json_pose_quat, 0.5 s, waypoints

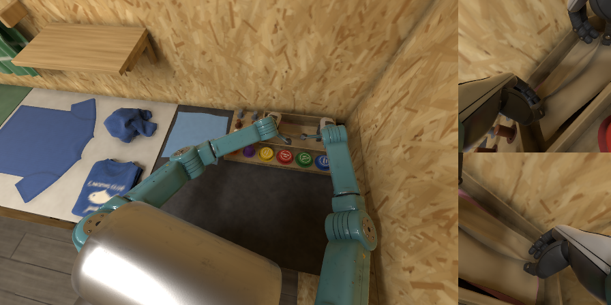R 764 -132 28, 12 0 -99, 99 8 12, 21, tips 15 29 124, 21 65 125, 4 65 125. L 709 53 27, 12 2 -99, -99 -12 -12, 11, tips 16 -33 123, 21 -58 124, 4 -60 125. Base. Camera 188 -53 781, 40 26 -88, 46 -89 -6
{"right": {"position": [0.764, -0.132, 0.028], "rotation": [0.043, 0.677, 0.734, 0.040], "gripper": 0.021, "thumb": [0.015, 0.029, 0.124], "index": [0.021, 0.065, 0.125], "middle": [0.004, 0.065, 0.125]}, "left": {"position": [0.709, 0.053, 0.027], "rotation": [0.048, -0.749, 0.660, -0.036], "gripper": 0.011, "thumb": [0.016, -0.033, 0.123], "index": [0.021, -0.058, 0.124], "middle": [0.004, -0.060, 0.125]}, "base": [0.000, 0.000, 0.000]}

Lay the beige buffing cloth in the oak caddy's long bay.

{"right": {"position": [0.764, -0.132, 0.029], "gripper": 0.022, "thumb": [0.015, 0.028, 0.125], "index": [0.021, 0.066, 0.125]}, "left": {"position": [0.706, 0.053, 0.035], "gripper": 0.013, "thumb": [0.016, -0.032, 0.124], "index": [0.021, -0.058, 0.125], "middle": [0.004, -0.060, 0.124]}}
